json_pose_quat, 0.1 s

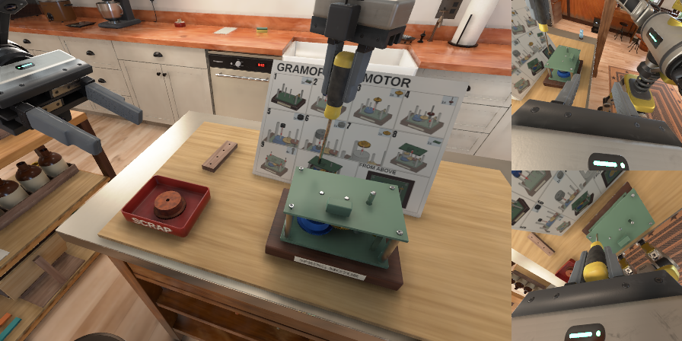R 508 17 312, 1 2 -100, -51 -86 -2, 29. L 303 266 314, -1 -94 -35, -100 1 0, 59. Base. Head 18 41. Camera 120 26 461, 72 24 -66, 31 -95 0
{"right": {"position": [0.508, 0.017, 0.312], "rotation": [0.010, -0.964, 0.264, -0.004], "gripper": 0.029}, "left": {"position": [0.303, 0.266, 0.314], "rotation": [0.403, 0.580, -0.584, 0.401], "gripper": 0.059}, "base": [0.000, 0.000, 0.000], "head": [0.317, 0.715]}

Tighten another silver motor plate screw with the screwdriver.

{"right": {"position": [0.508, 0.033, 0.313], "rotation": [0.006, -0.999, 0.031, -0.010], "gripper": 0.019}}
